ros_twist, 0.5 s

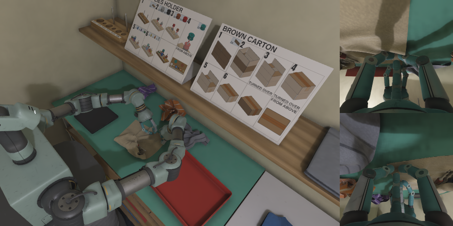R 630 -42 18, 2 39 -92, -85 50 19, 12, tips 0 -14 146, 12 7 146, -12 7 146. L 620 41 18, 5 -58 -81, 83 47 -29, 11, tips 0 13 147, 12 -7 146, -12 -7 147. Base. Camera 47 -579 1043, 53 46 -71, 70 -71 6

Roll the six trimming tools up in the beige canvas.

right_twist: {linear: {x: -0.003, y: 0.027, z: 0.000}, angular: {x: 0.05, y: 0.00, z: 0.01}}
right_gripper: {position: 0.013}
right_thumb: {thumb_x: 0.000, thumb_y: 0.000, thumb_z: 0.000}
right_index: {index_x: 0.000, index_y: 0.000, index_z: 0.000}
right_middle: {middle_x: 0.000, middle_y: 0.000, middle_z: 0.000}
left_twist: {linear: {x: 0.002, y: 0.003, z: 0.001}, angular: {x: -0.17, y: -0.01, z: 0.00}}
left_gripper: {position: 0.014}
left_thumb: {thumb_x: 0.000, thumb_y: 0.002, thumb_z: 0.001}
left_index: {index_x: 0.000, index_y: 0.000, index_z: 0.000}
left_middle: {middle_x: 0.000, middle_y: 0.000, middle_z: 0.000}
cmd_vel: {linear: {x: 0.000, y: 0.000}, angular: {z: 0.000}}
